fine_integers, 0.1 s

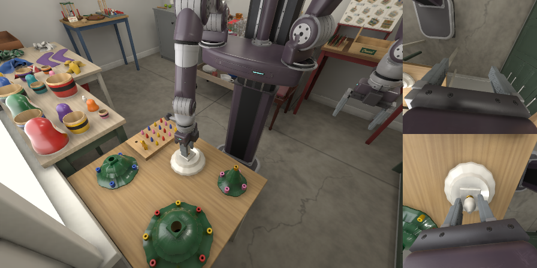R 451 -63 859, 0 0 -100, -99 -13 0, 36. L 162 422 1051, 0 -1 -100, 12 99 -1, 94. Base. Camera 831 242 1429, -60 -38 -70, -54 84 1
45054,-6292,85901,-23576,20744,5,3647,16247,42245,105063,-1959,-31321,169,9400,0,0,0

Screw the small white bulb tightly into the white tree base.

45069,-6278,85921,-27906,14431,-119,3647,16214,42203,105066,-1959,-31321,181,9400,0,0,0
